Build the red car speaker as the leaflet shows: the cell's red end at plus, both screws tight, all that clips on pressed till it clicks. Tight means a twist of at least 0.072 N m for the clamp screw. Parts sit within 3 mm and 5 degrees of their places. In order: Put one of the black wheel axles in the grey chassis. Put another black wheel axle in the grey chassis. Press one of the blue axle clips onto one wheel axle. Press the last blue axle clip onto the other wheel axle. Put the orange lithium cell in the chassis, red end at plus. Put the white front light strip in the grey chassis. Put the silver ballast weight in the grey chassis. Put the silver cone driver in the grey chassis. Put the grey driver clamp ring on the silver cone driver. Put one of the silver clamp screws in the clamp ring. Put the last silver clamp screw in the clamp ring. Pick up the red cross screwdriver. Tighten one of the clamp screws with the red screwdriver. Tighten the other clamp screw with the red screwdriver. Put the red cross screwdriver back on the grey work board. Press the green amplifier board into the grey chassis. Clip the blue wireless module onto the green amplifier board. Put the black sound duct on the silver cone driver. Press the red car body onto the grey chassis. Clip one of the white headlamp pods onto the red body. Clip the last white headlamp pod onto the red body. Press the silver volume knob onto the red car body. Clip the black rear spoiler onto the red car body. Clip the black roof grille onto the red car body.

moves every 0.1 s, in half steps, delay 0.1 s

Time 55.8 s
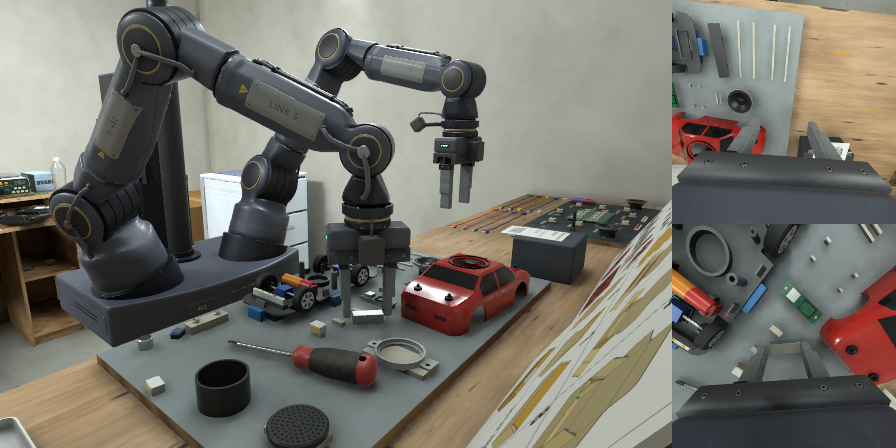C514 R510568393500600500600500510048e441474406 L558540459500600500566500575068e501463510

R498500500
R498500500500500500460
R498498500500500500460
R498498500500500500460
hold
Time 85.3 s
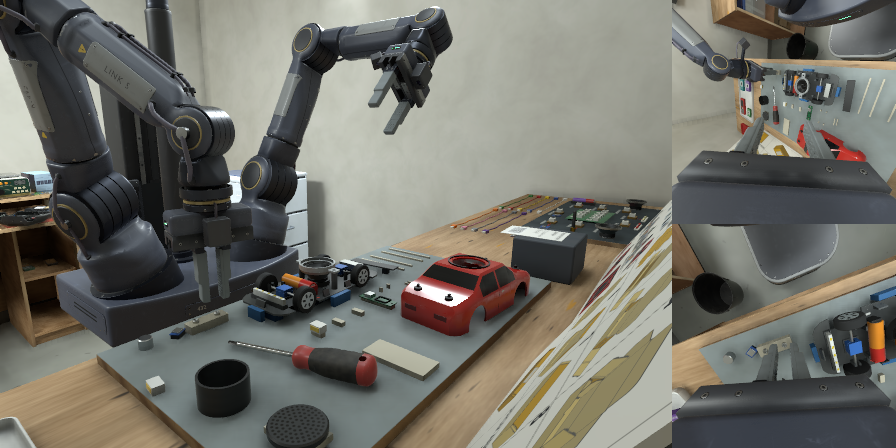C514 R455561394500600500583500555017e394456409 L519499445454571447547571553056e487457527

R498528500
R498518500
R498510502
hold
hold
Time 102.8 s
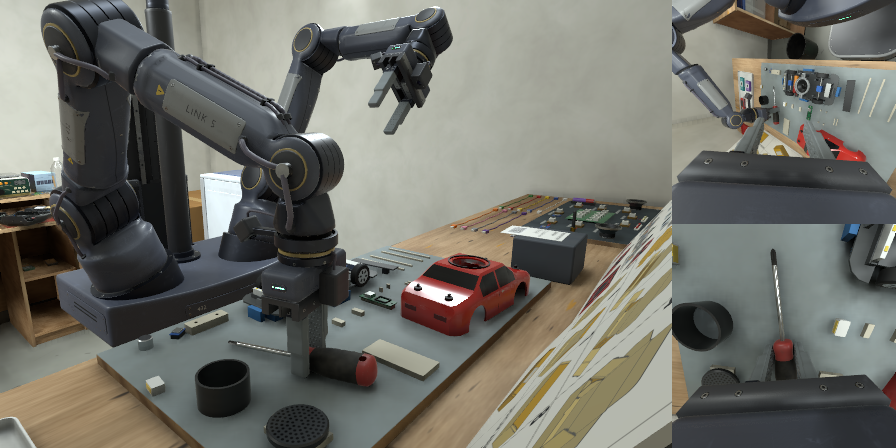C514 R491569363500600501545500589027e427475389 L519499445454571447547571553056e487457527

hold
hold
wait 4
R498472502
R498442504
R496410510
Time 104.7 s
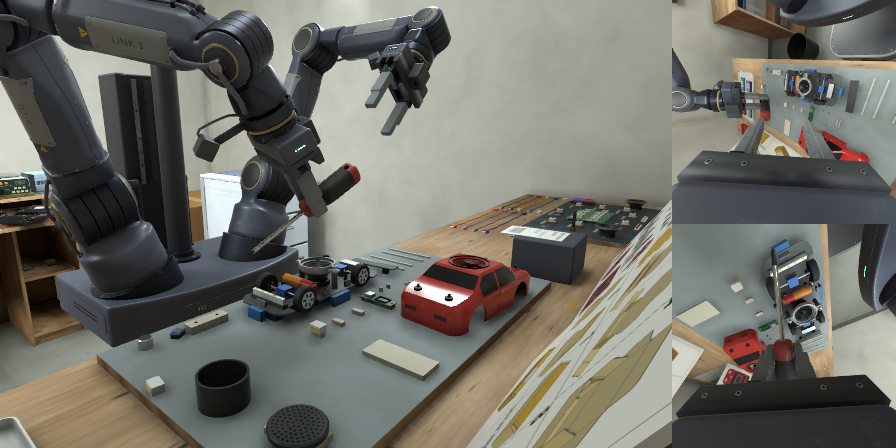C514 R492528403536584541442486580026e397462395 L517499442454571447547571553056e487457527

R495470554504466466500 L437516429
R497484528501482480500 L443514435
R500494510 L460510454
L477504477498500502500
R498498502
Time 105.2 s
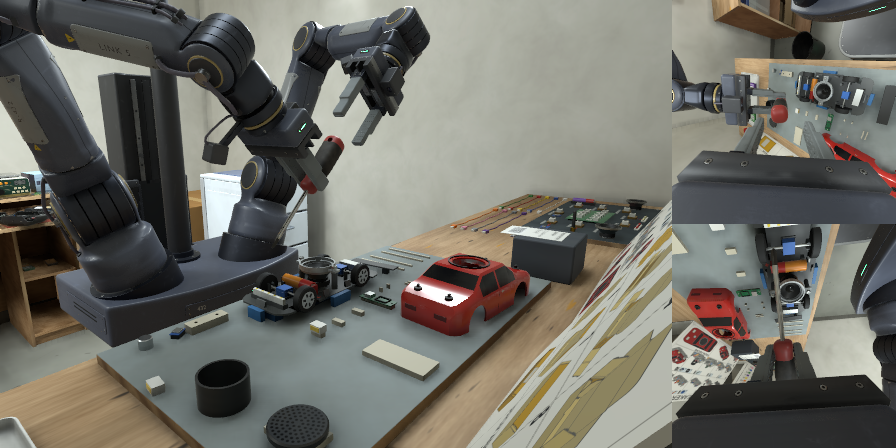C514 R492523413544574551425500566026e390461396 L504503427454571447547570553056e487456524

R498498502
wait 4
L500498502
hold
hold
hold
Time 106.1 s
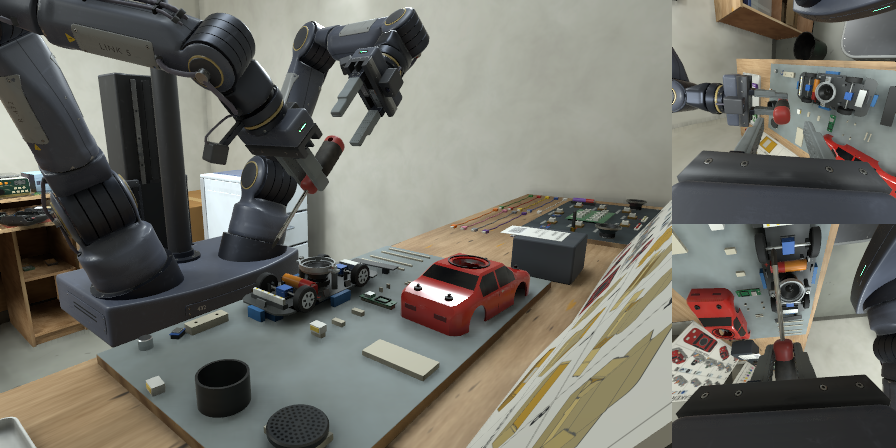C514 R492523413544574550425500566026e390461396 L503503427453570447546571553056e487456523

L487514489
L475530475
L468542465500500498500
L466548462
L466546464
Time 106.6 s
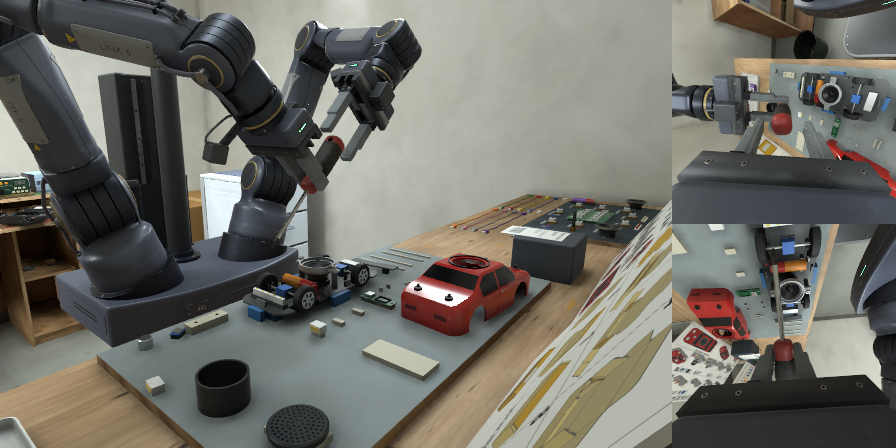C514 R492523413544574550425500566026e390461396 L498510421453571447547571553056e489457521

L473536471
L479526481
L485520487
L492510492
L496502498
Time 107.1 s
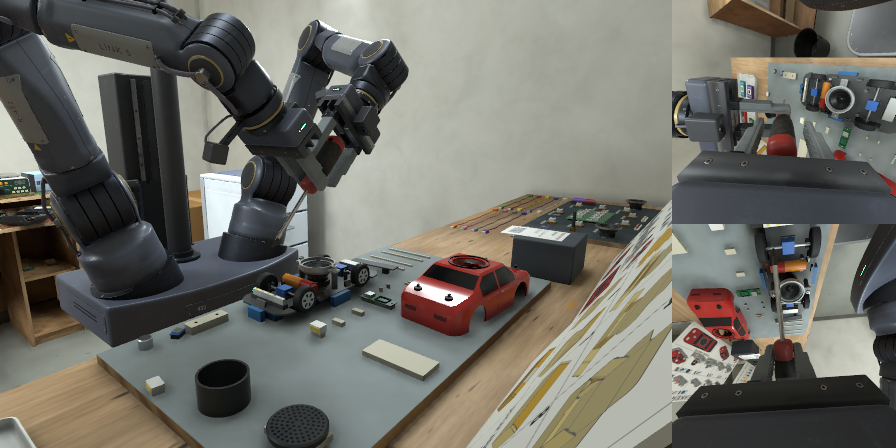C514 R492523413544574550425500566026e390461396 L493519414453571447547571553056e491457516

hold
hold
L500498502500502500460
L500498502500502500460
L498500502500500500460
hold
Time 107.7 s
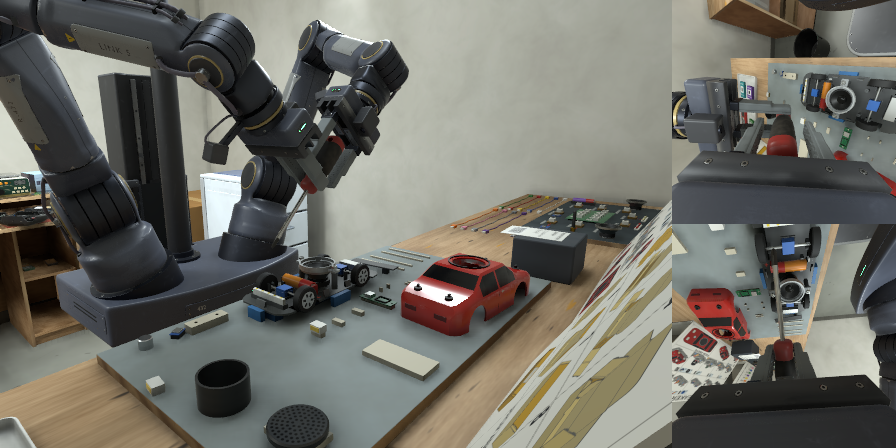C514 R492523413544574550425500566026e390461396 L492519414453571447547571552056e491457516

L498498502500500500460
L498498500500500500462
L500500502
hold
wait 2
R498498500500500500522
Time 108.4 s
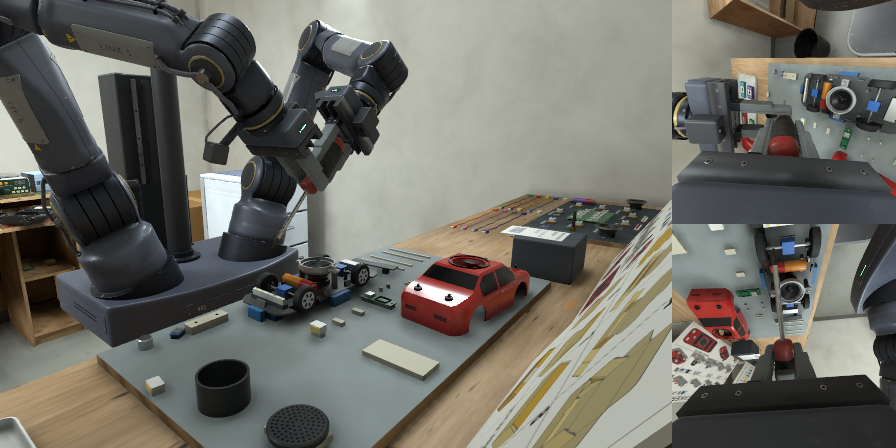C514 R492523414544574550425500566026e390461396 L492519414453570447547571553029e491457516

hold
hold
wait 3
R498498502
hold
R492488494
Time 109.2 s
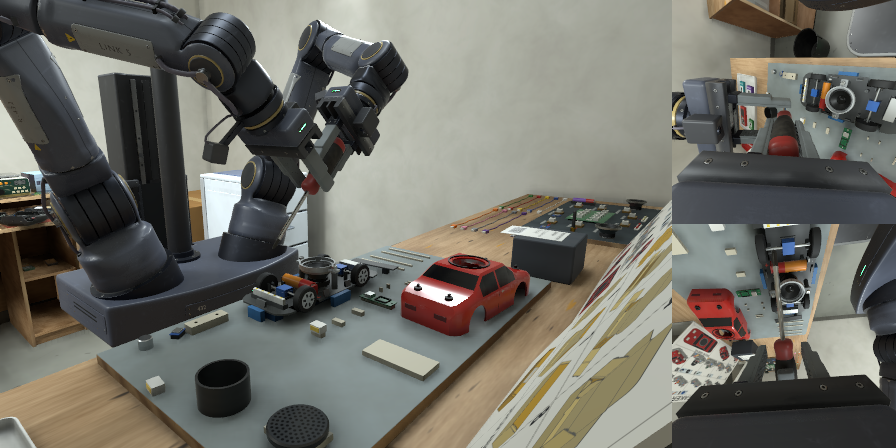C514 R492523413544574550425500566048e390461396 L492519414453571447547571553029e491457516

R483468481
R468444463 L500496502508496498500
R452424448 L502494502522488495500
R441414439 L504490502538476492500
R439414435 L508486504553462488500
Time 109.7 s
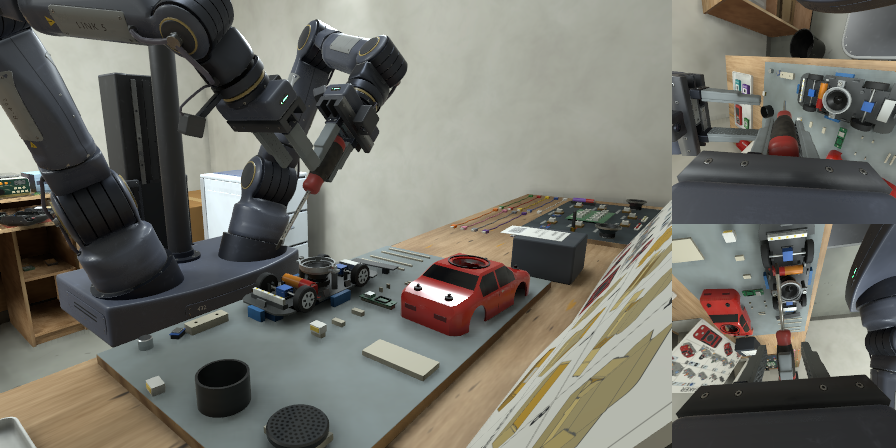C514 R485512406544574550425500566048e385459400 L493518414456575451546566559029e490457515

R447426442 L512482503561452481500
R462446456 L514478505561448475500
R477468473 L514480507557442473500
R490484490 L512484507551436472500
L508492506537428478500
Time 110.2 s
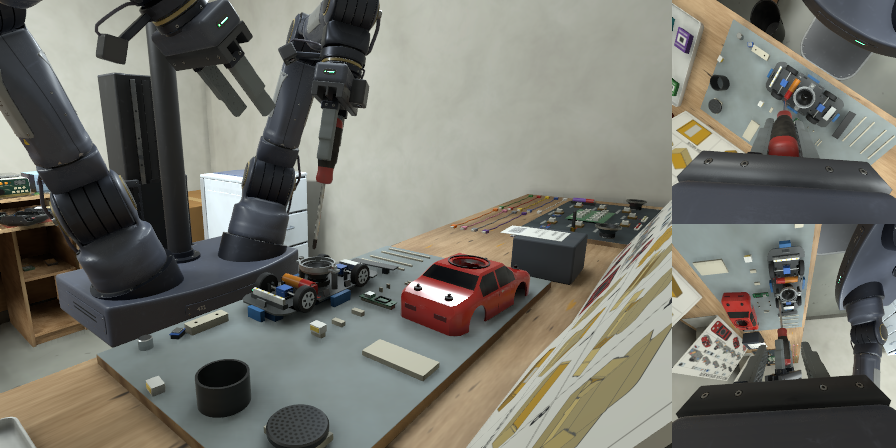C514 R473496392544574550425500566048e380458404 L496514415487598485518517597029e485456500

L506498502520418491500
R500500504 L504504498504414498500
L502510498500412500500
L500512498500416500500
L502510500498426500500
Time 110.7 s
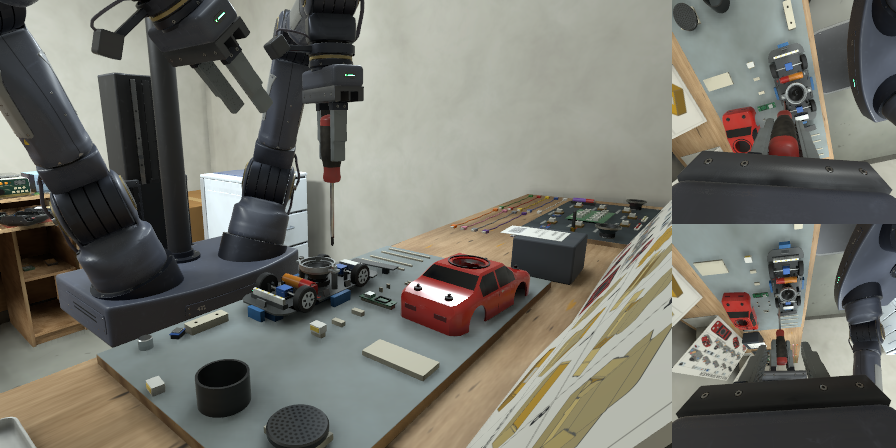C514 R473495392544574551425500566048e381458404 L498514415500600500446500584029e479456491

L500508500498444500500
L500510500500464500500
L500514500500482500500
L500518502
L500516504
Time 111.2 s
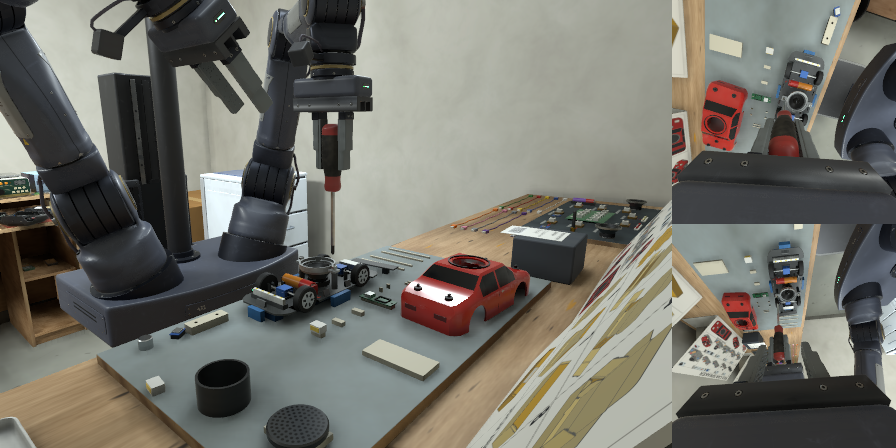C514 R473495392544574551425500566048e380458404 L498518414500600500415500552029e477456490

L500508502
L498500502500500500500
L498498502
hold
L500500502
hold
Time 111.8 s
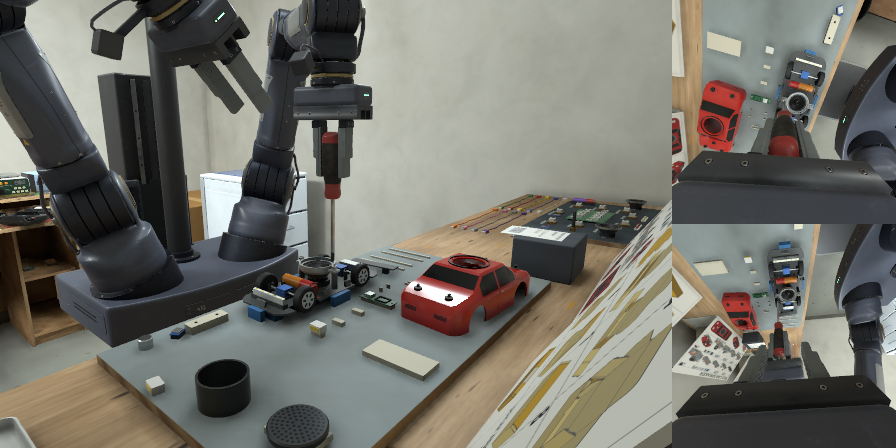C514 R473495392544574551425500566048e380458404 L498520414500600500415500552029e477456490

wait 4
R502498504
hold
hold
hold
L500504502
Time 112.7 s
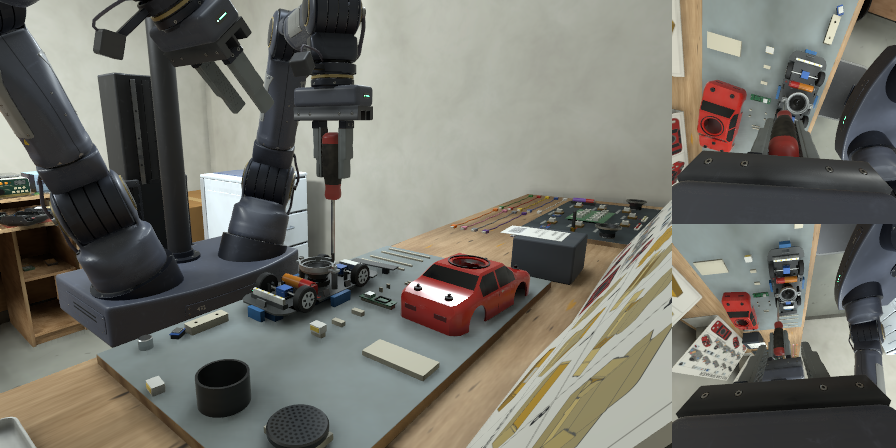C514 R473495392544574551425500566048e381458403 L498520414500600500415500552029e477456490

L502508502
L502510502
L502506502
L500504502
L498502502500508500500
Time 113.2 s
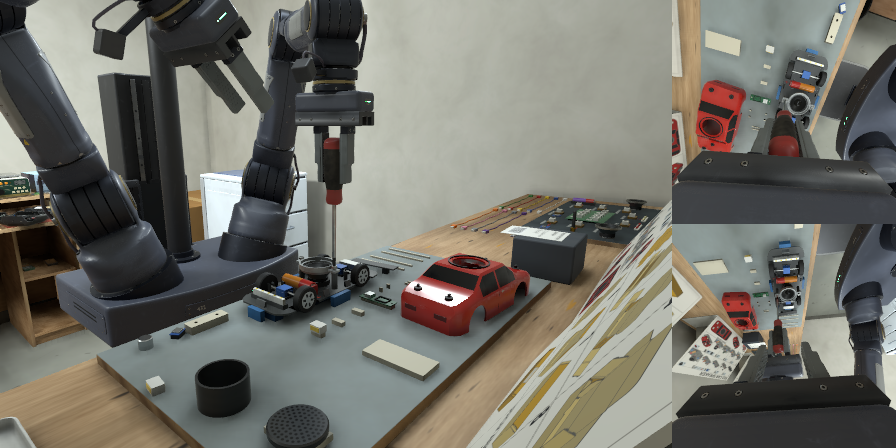C514 R473495392544574551425500566048e381458403 L499522414500600500415500552029e477456489

L498502500498546500500
L498502500498586500500
L498500500498606500500
L498498500498610500500
L498498502498612500500
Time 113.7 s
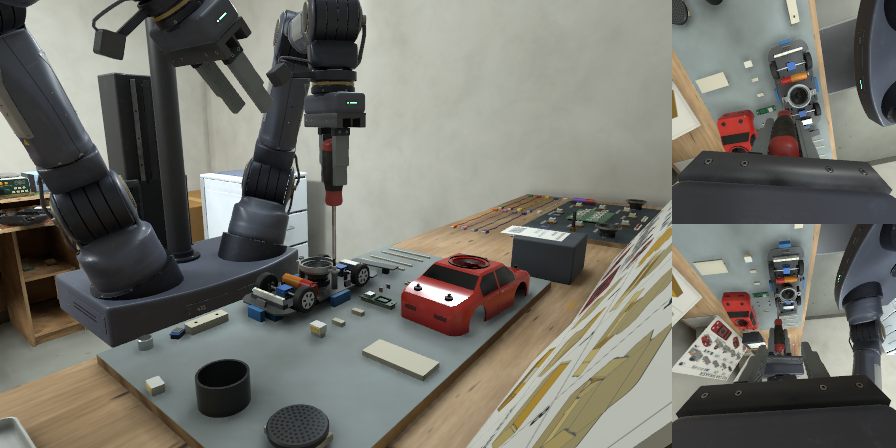C514 R473495392544574551425500566048e381458403 L499523414500600501463500593029e480457490

L498498502498610500500
L498498502498612500500
L498498502498612500500
L498498504498612500500
L498500504498612500500
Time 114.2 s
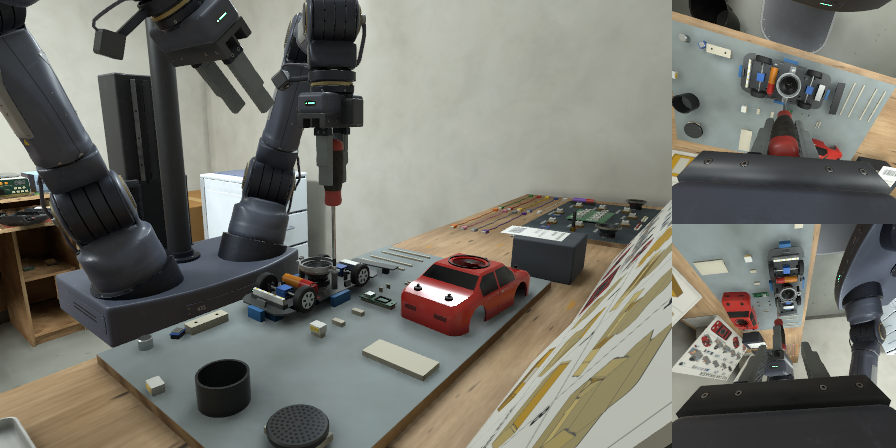C514 R473495392544574551425500566048e381458403 L498523414500600500561500579029e485458491

L498498504500610500500
L498498504500612500500
L500498504500612500500
L500498504500612500500
L500498504500612500500
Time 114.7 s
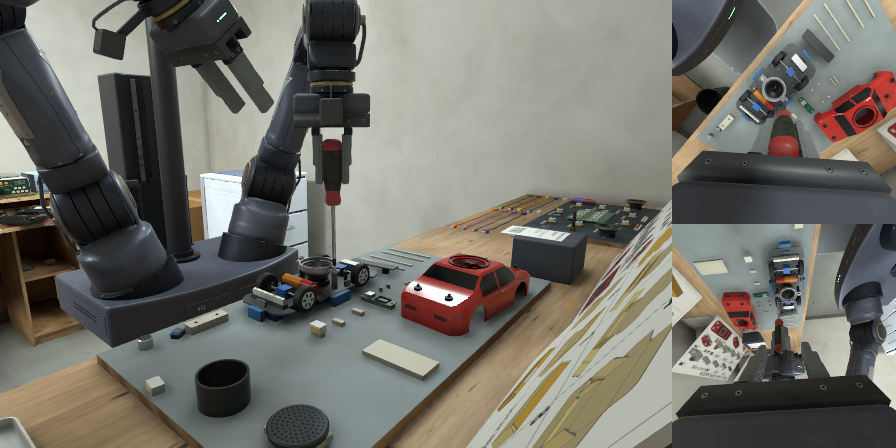C514 R473495392544574551425500566048e381458403 L498523415500600500599500487029e490460493

L502500504498610500500
L502500502498610500500
L502500502500612498500
L502500500500612498500
L502500502498610500500
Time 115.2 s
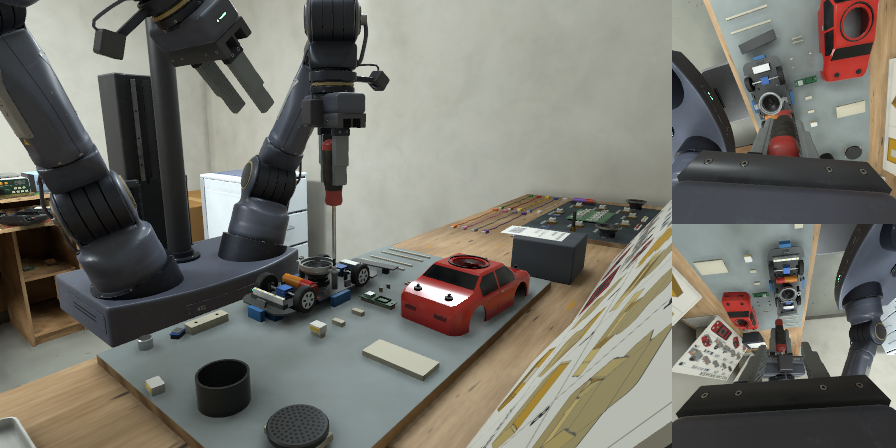C514 R473495392544574550425500566048e381458404 L499523415500600501539501408029e496462493

L502500502498610500500
L502500500498612498500
L502500500498610498500
L502500500498604500500
L500500500498566500500
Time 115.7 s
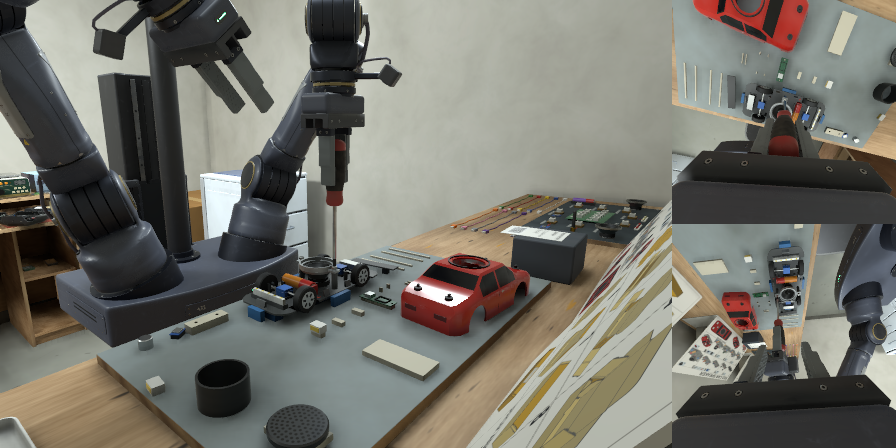C514 R473495392544574550425500566048e381458404 L499523415500600501441500419029e501466493

hold
hold
hold
L500496500498494498500
L500492502498488498500
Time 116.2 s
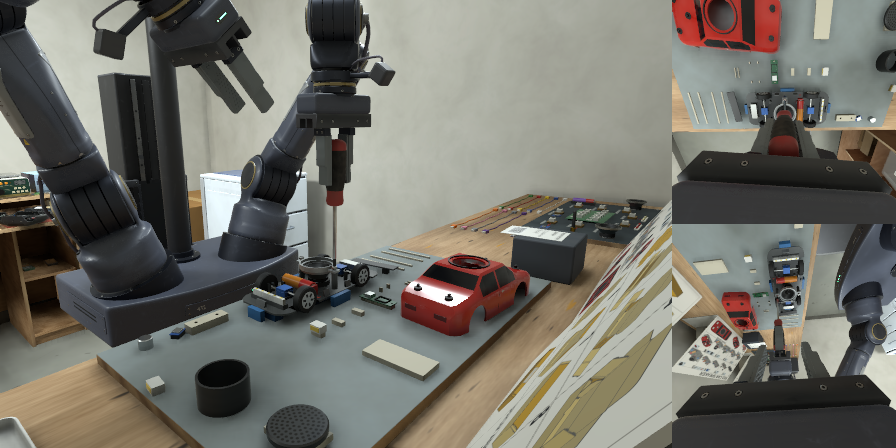C514 R473495392544574551425500566048e381458403 L499523415500600501427500432029e503467493

L500488502498486500500
L500488502498480500500
L498492504500444500500
L498496504500404500500
L496498504500384500500
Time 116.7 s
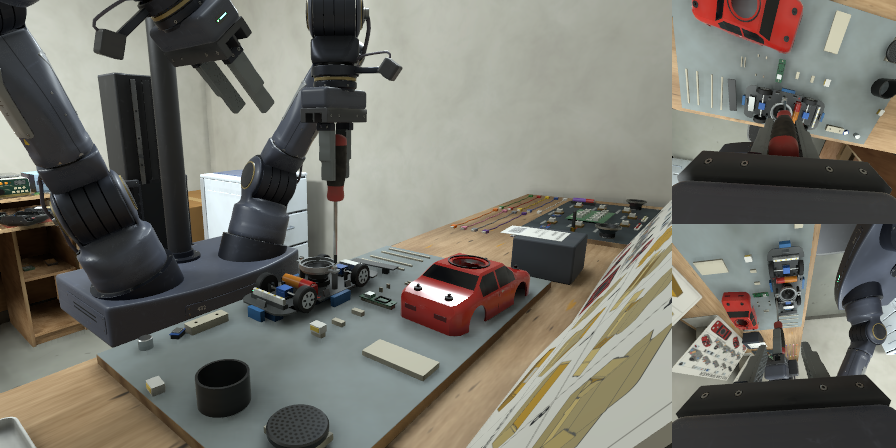C514 R473495392544574551425500566048e381458404 L499521415500600500454500411029e501466494

L496498504500382500500
L496498502500380500500
L496498500500380500500
L498498500500380500500
L498498502500382500500
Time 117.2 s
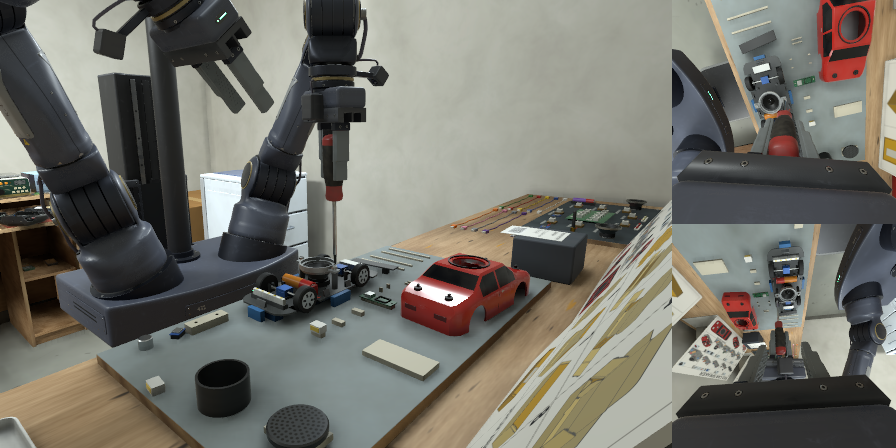C514 R473495392544574551425500566048e381458404 L499521415500600500559500419029e495462494

L498498502500380500500
L496498500500380502500
L498498500500382500500
L500498500500380500500
L498498500500380500500
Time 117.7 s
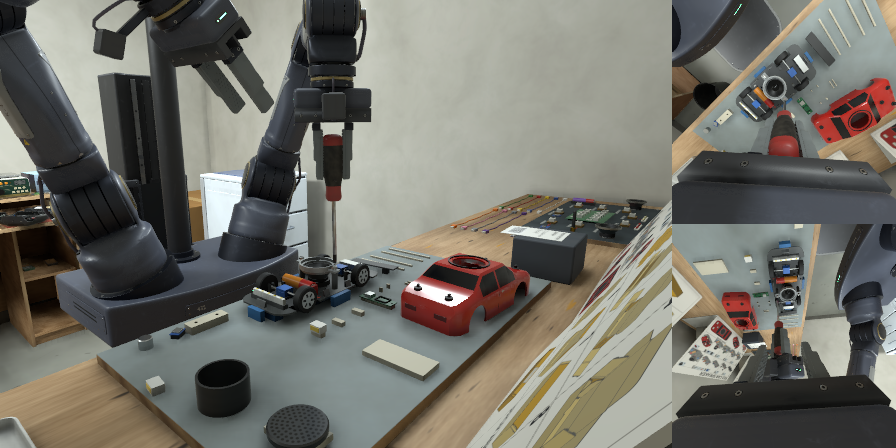C514 R473495392544574551425500566048e381458403 L498521415500600500599500517029e489459493

L500498502500382500500
L500500502500384500500
L500498500498382500500
L502498500500380500500
L502498502500382500500
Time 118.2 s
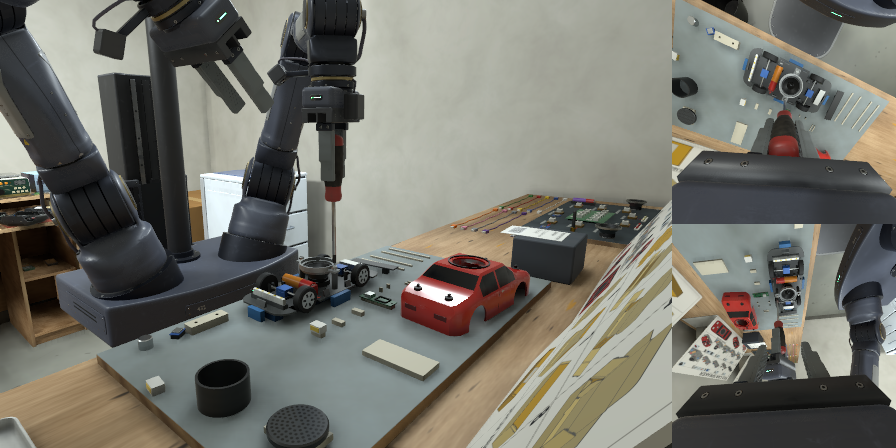C514 R473495392544574551425500566048e381458403 L498521414500600500529500596029e483458491

L502500502500380500500
L500500502500378500500
L500498502500382500500
L502498502500390498500
L502498504500430498500
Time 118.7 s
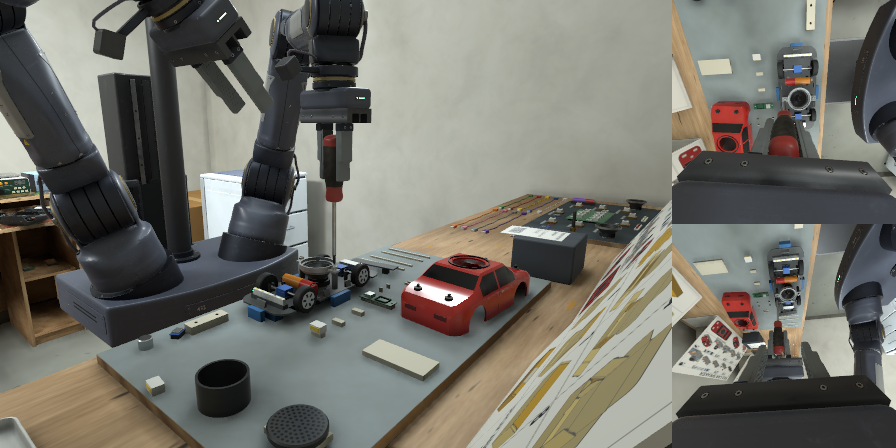C514 R473495392544574551425500566048e381458403 L499521414500600500428500569029e478457489

L500498504498474500500
hold
L500498502500500500500
hold
hold
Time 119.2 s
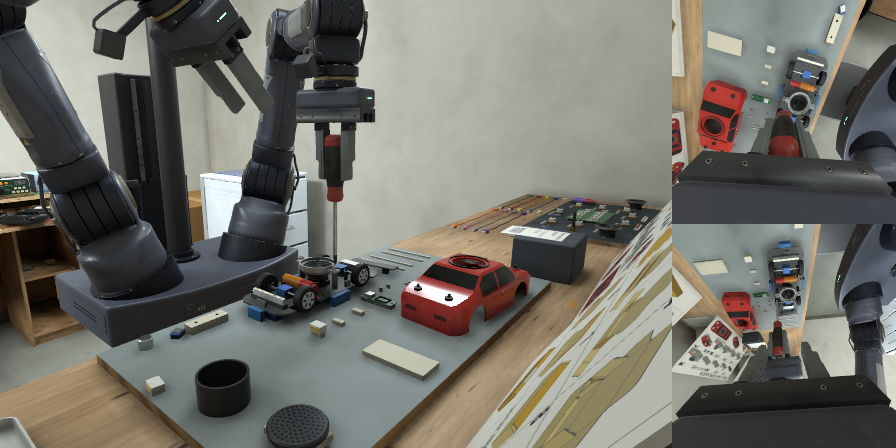C514 R473495392544574551425500566048e381458403 L499521414500600500415500552029e476456489

L498500502
L496504504
L496506504
L498506502
L500504502
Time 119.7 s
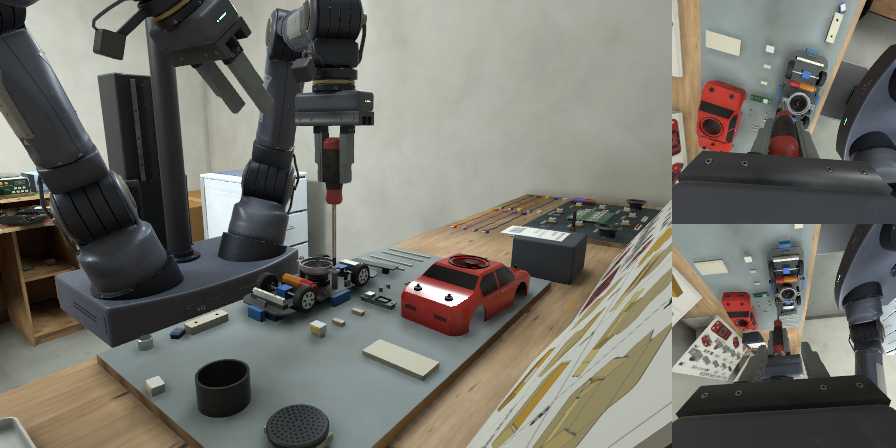C514 R473495392544574551425500566048e381458403 L499522414500600500415500552029e476456489

L500504502500506500500
L498504502498544500500
L498502500498588500500
L498500500500608500500
L498500502500612500500
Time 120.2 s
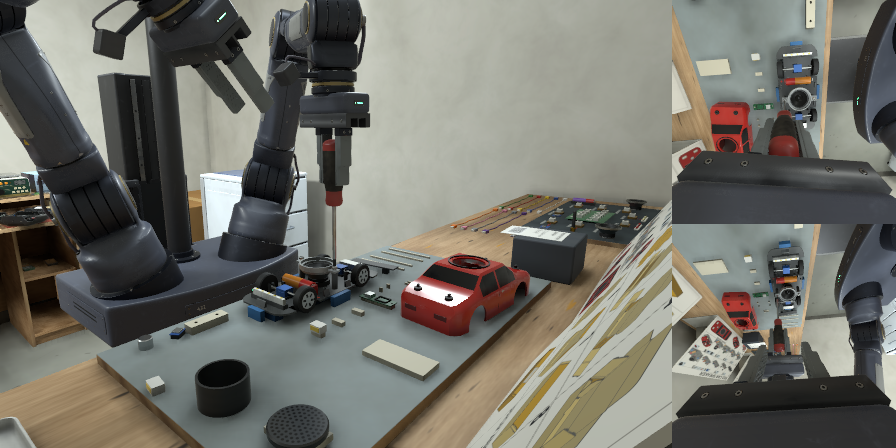C514 R473495392544574551425500566048e381458403 L499523414500600500444500583029e478457490

L498502502498612500500
L498502502498612502500
L498502502500612500500
L496502502500612500500
L496500504500614500500
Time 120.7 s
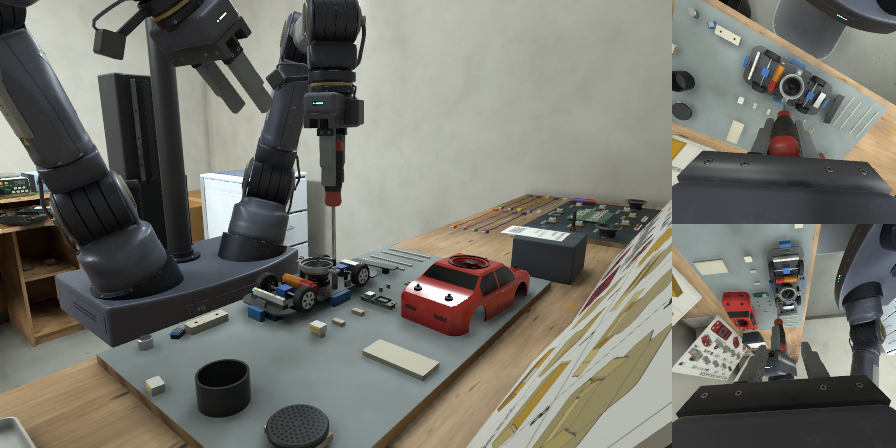C514 R473495392544574551425500566048e381458403 L498523414500600500544500590029e483458491

L498500504500610500500
L498500504500612500500
L500500504500610502500
L500500504500612502500
L500500504500610500500e528510505
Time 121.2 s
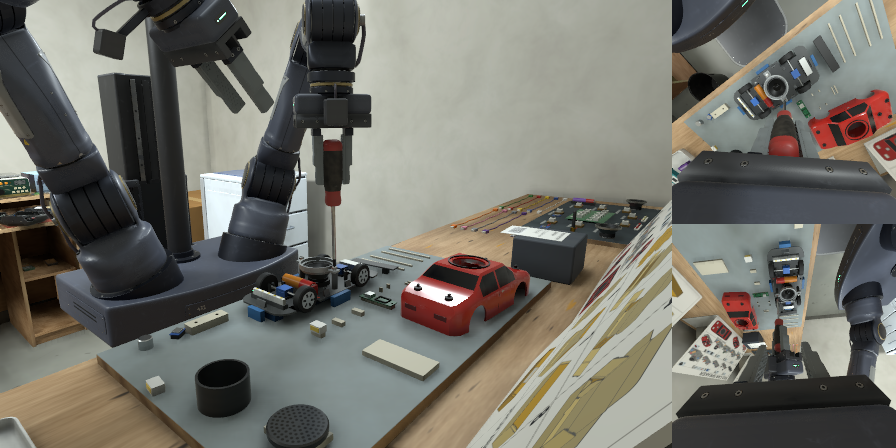C514 R473495392544574551425500566048e381458403 L498523415500600500600500508029e489459492

L500500504500610500500
L500500504500612500500
L500502504500614500500
L502502504500610500500
L502502502500610500500
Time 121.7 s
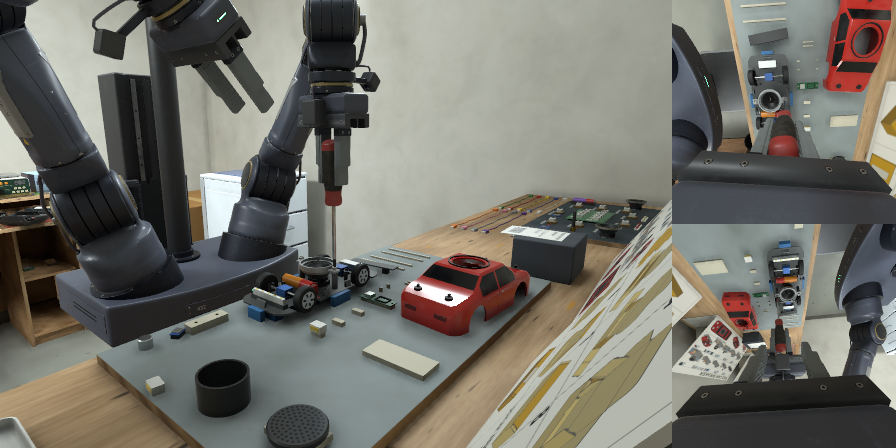C514 R473495392544574551425500566048e381458404 L498523415500600500557500418029e495462493

L502502502500612500500
L502502502500610500500
L502502500498612500500
L502502500498612500500
L500502500498604500500
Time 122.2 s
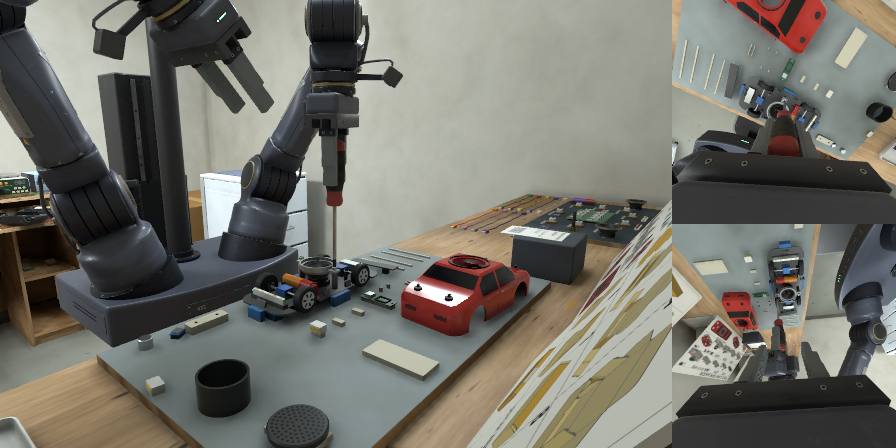C514 R473495392544574550425500566048e381458403 L499523415500600500458500409029e500465493

L500502500498566500500
hold
hold
hold
L498498500500492500500
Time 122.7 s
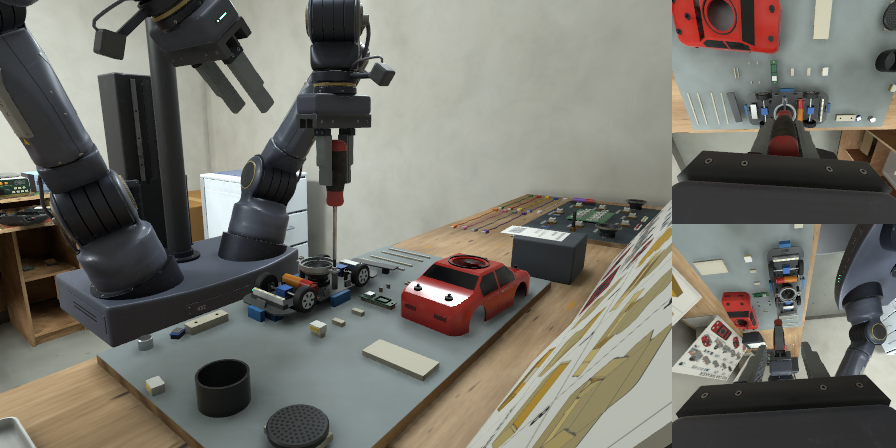C514 R473495392544574550425500566048e381458403 L499523415500600500426500432029e503467493

L498496500500486500500
L498490500498486500500
L498486502498480500500
L498490502498444500500
L498496502500404500500
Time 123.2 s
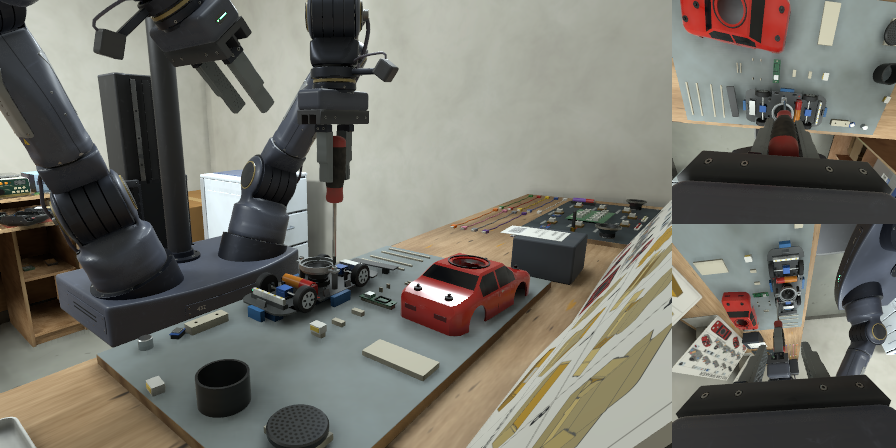C514 R473495392544574551425500566048e381458404 L499521415500600500438499421029e502466493

L498498504502384500500
L496498504500384500500
L496498504500380500500
L498498502500380500500
L498496502500378500500
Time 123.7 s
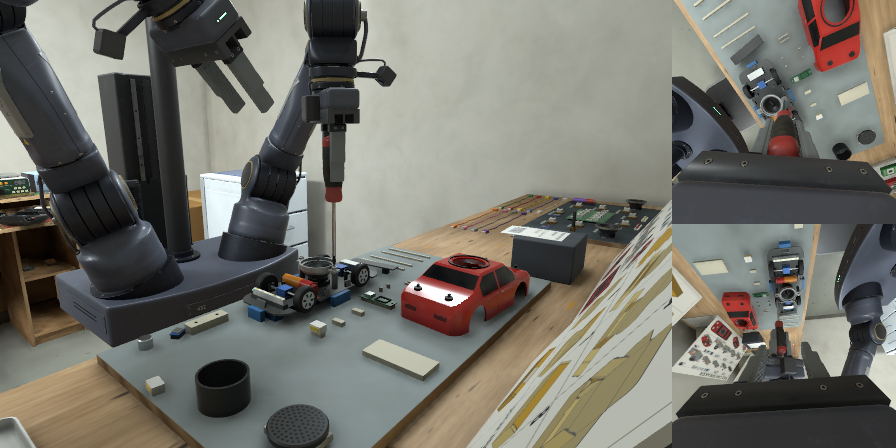C514 R473495392544574551425500566048e381458404 L498521415500600500539500408029e496462494

L498496502500382500500
L498498500500380500500
L498500500500378500500
L498500500500380500500
L498498502500382500500
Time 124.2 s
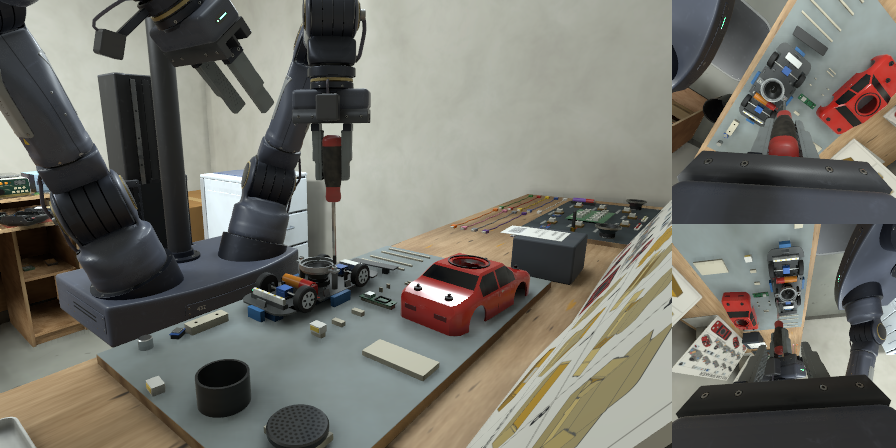C514 R473495392544574551425500566048e381458403 L498521415500600500600500495029e490460493

L498498500500382500500
L500498500500380500500
L500498500500378500500
L500498500498382500500
L500498502498380500500
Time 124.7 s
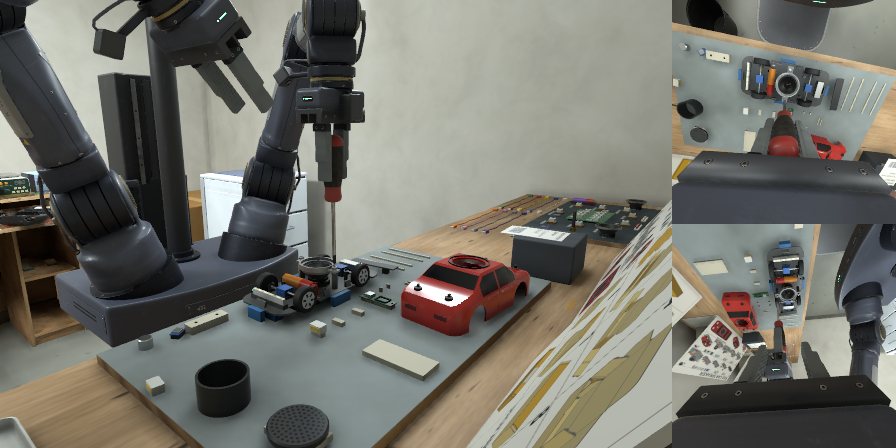C514 R473495392544574551425500566048e381458403 L498521414500600500548500588029e485458491

L500498504500382500500
L500500502500380500500
L502500502500384500500
L502498504500382500500
L500498504500386500500
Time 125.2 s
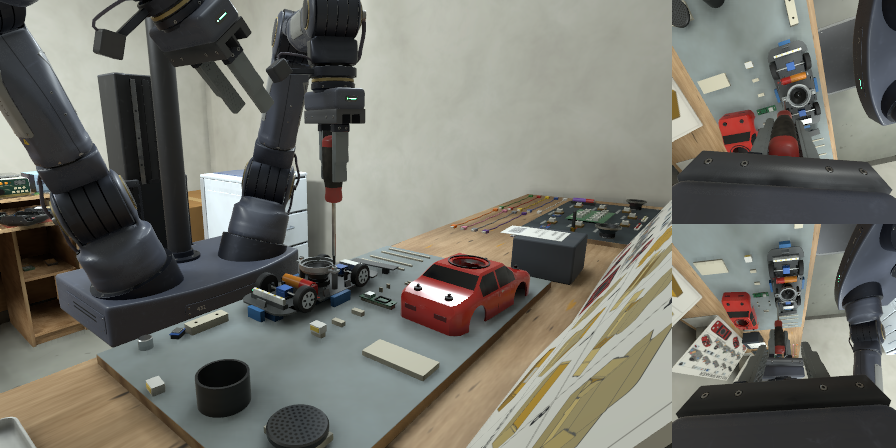C514 R473495392544574551425500566048e381458403 L499521414500600500444500583029e479457490

L500498502498430500500
L500500502498474500500
L500498502500496500500
hold
hold
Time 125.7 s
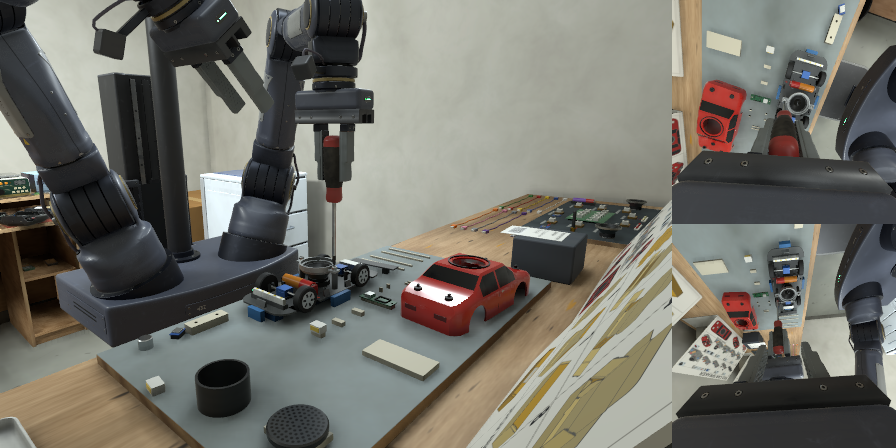C514 R473495392544574551425500566048e381458403 L499521414500600500415500552029e476456489

hold
L500502504
L502504506
L502506506
L500506504
L500504502
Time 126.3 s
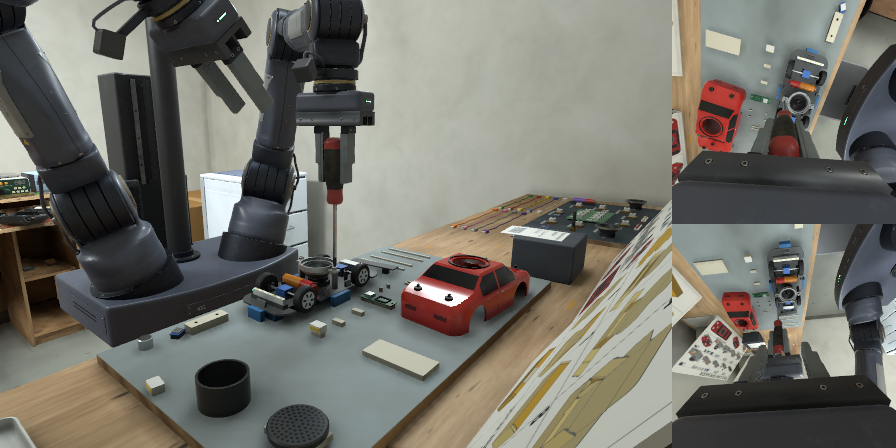C514 R473495392544574551425500566048e381458403 L499522415500600500415500552029e476456489

L500504502500506500500
L500504502500546500500
L498504502500588498500
L498502502500606498500
L498502502500612500500
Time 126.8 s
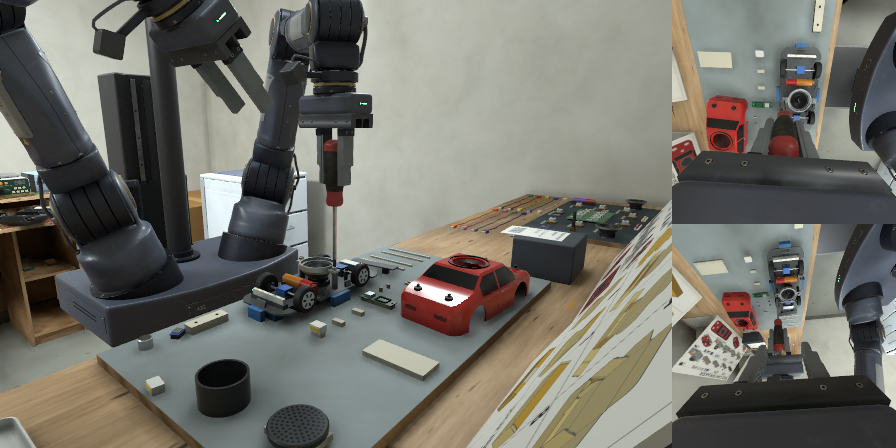C514 R473495392544574551425500566048e381458403 L499523414500600500436500577029e478456490

L500502502500612500500
L500502500500614500500
L500502502500610500500
L498502502500612498500
L498502502500614498500
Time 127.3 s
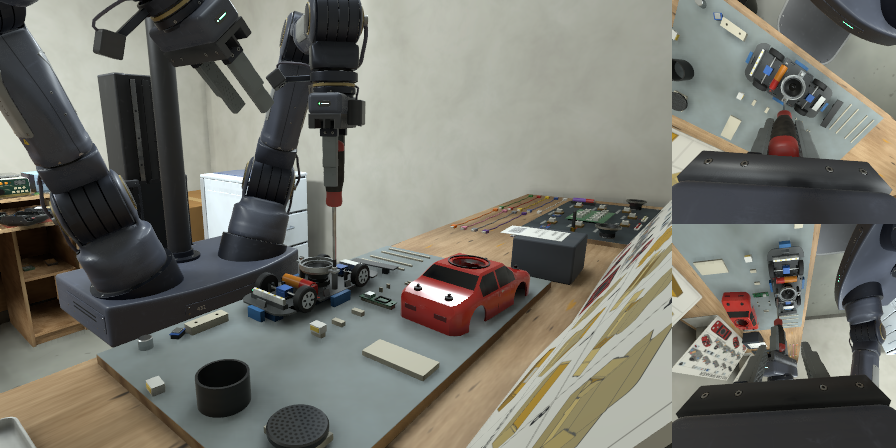C514 R473495392544574551425500566048e381458403 L499523414499600500533500594029e484458491

L498502502500612498500
L500500502500614500500
L500500504498612500500e528510507
L500502504498614500500
L498502504498612498500
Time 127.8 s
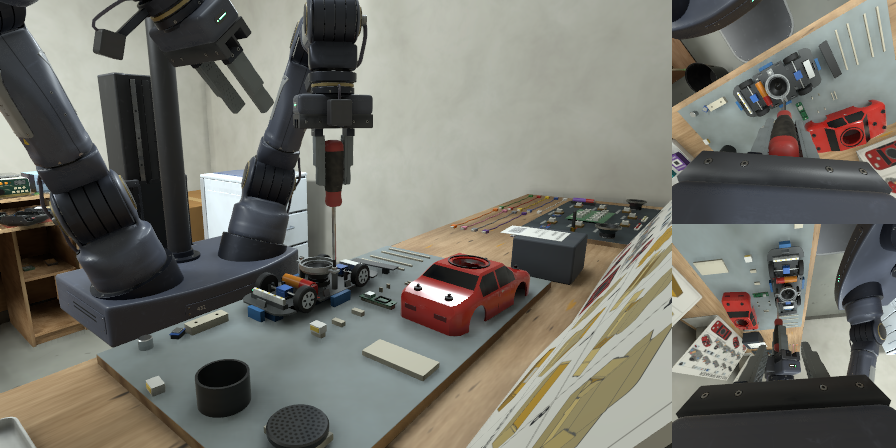C514 R473495392544574551425500566048e381458403 L498523415499600500598501518029e489460492

L498502502500610498500
L498502502500610500500
L500502502500612500500
L500502504498612500500
L500502504498610500500
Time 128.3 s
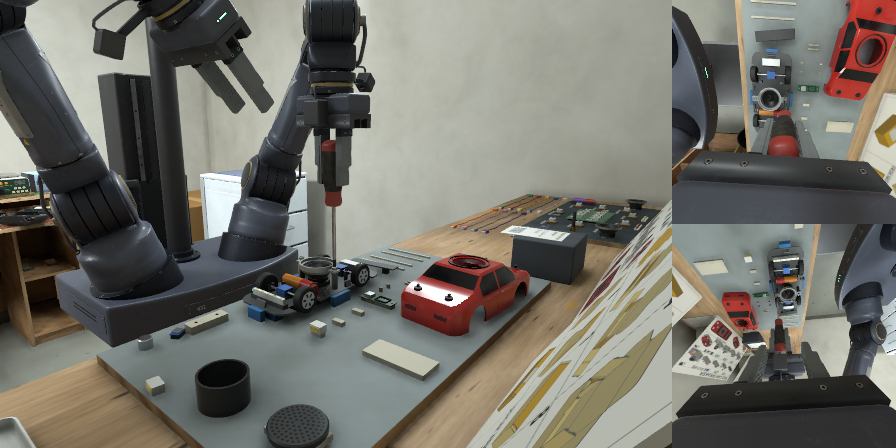C514 R473495392544574550425500566048e381458403 L498523415500600500565500424029e495462493

L500502504500614500500
L500502502500612500500
L500502502500610500500
L500502504500610500500
L500502504500606500500
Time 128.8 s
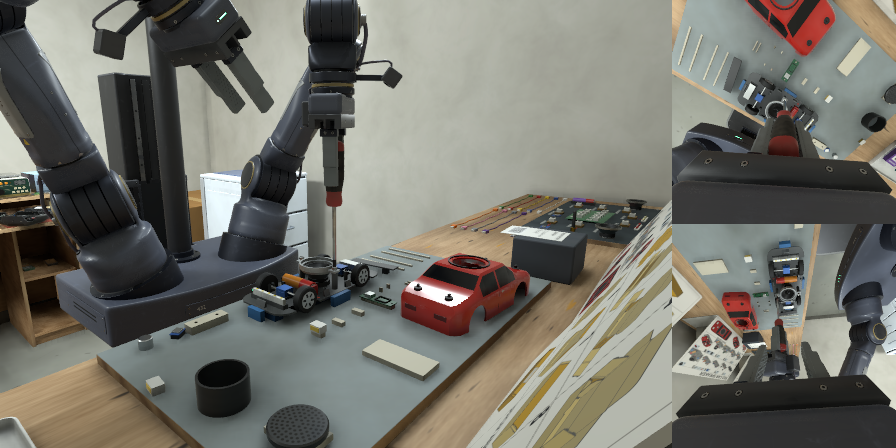C514 R473495392544574551425500566048e381458403 L499523415500600500469500405029e500465494

L500502504500566500500
L500502502
L500502502502504500500
hold
hold
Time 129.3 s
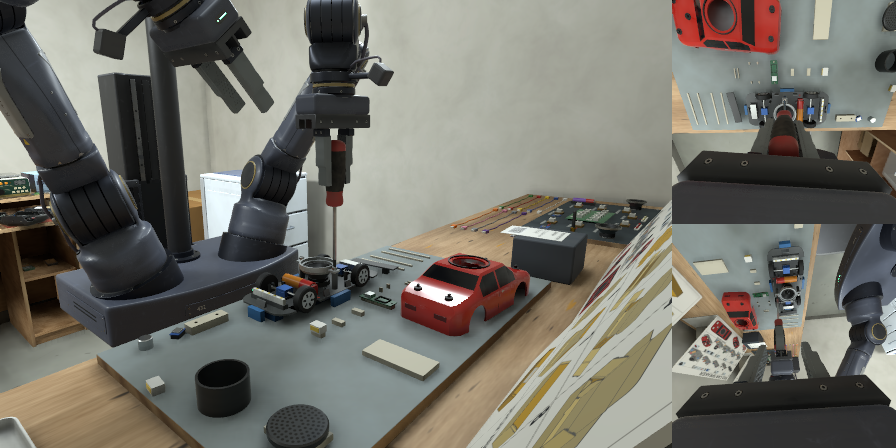C514 R473495392544574550425500566048e381458404 L499523415500600499426500432029e503467494

L498498504500492500500
L498494504500486500500
L498490502502486500500
L498486502502480500500
L498490502500444500500
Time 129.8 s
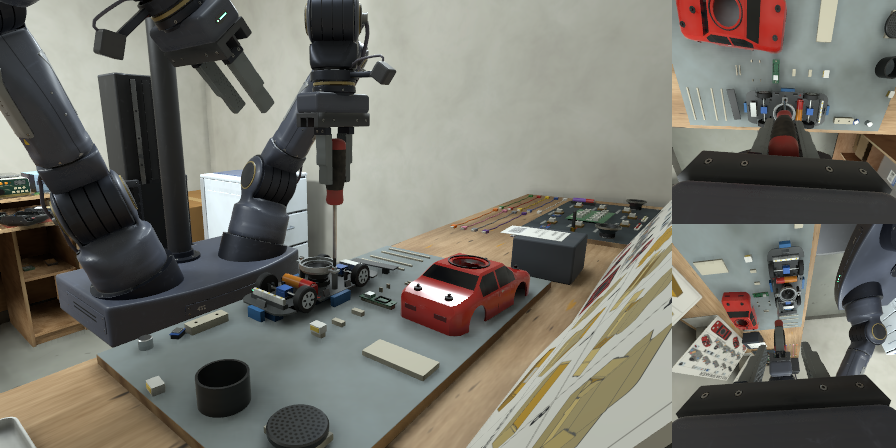C514 R473495392544574551425500566048e381458404 L499522415500600500431500427029e502466494

L498496502498404500500
L496498502500384500500
L496498502500382500500
L498498500500380500500
L498498500500382500500
